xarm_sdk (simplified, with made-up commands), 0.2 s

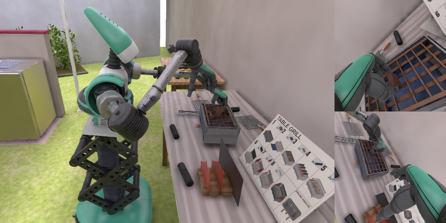R 435 -247 384, 1 0 -100, 82 58 1, 96, tips 15 -12 123, 21 106 124, 4 106 125, -13 107 122, -28 104 102. L 630 5 168, 1 0 -100, -99 14 -1, 18, tips 15 -24 124, 15 -70 125, 6 -44 63, -10 -42 56, -22 -41 51. Base. Camera 214 -1066 709, 9 89 -45, 100 -9 2
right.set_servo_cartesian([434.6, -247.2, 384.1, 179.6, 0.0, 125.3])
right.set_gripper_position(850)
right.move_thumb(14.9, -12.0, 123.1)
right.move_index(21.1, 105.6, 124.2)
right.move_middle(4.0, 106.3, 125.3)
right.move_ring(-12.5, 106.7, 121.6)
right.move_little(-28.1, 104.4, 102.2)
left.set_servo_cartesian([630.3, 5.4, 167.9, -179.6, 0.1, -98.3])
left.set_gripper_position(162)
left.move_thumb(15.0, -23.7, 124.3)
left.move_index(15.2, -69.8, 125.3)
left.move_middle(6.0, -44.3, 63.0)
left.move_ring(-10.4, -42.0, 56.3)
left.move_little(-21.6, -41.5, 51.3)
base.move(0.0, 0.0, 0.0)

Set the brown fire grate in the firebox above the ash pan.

right.set_servo_cartesian([433.4, -246.9, 384.5, 179.7, 0.0, 125.2])
left.set_servo_cartesian([629.2, 5.2, 165.5, -179.6, 0.2, -98.3])
left.set_gripper_position(26)
left.move_thumb(19.3, -62.2, 108.2)
left.move_index(21.5, -31.7, 108.3)
left.move_middle(6.0, -44.4, 63.0)
left.move_ring(-10.6, -42.2, 55.9)
left.move_little(-21.2, -41.5, 51.3)
base.move(-0.2, 0.0, 0.0)
